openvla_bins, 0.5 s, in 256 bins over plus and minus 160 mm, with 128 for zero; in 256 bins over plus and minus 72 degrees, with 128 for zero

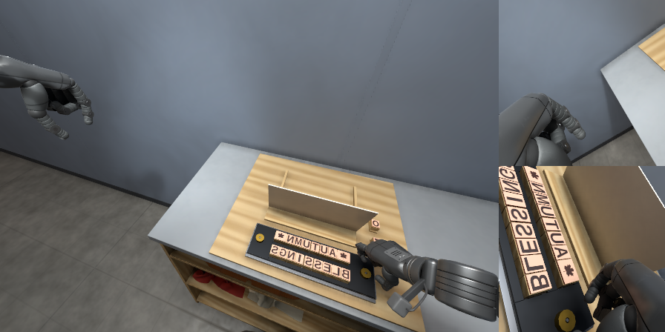R 321 276 537, 9 71 70, -34 -63 69, 20, tips 17 23 106, 17 71 107, 6 44 74, -10 40 66, -21 39 59. L -351 -82 407, 0 74 67, -29 65 -71, 25, tips 15 -19 124, 15 -75 126, 7 -43 74, -10 -40 66, -22 -40 59. Base. Head 7 42. Camera 1488, 0 -74 -67

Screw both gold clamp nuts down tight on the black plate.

129 128 129 128 128 128 53 128 128 128 128 128 128 128 128 128 128 128 128 128 128 128 129 127 129 128 128 128 67 128 128 128 128 128 128 128 128 128 128 128 128 128 128 128 128 128 128 128 128
